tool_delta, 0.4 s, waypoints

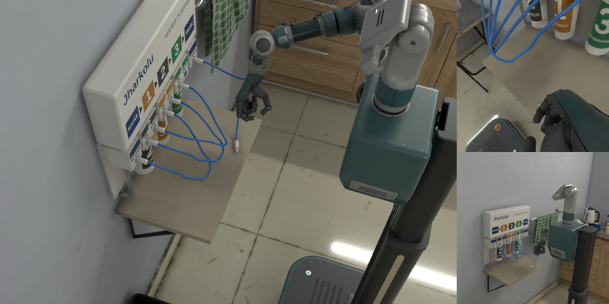R 101 1305 1117, 46 69 -56, -88 45 -17, 11, tips 17 28 107, 17 66 108, 6 43 74, -10 40 66, -21 39 60. Camera 1436, 1 80 60, 100 -1 0

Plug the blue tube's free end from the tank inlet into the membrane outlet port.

R453578530459473490501t500500500i500500500m500500499r500500499l500501500
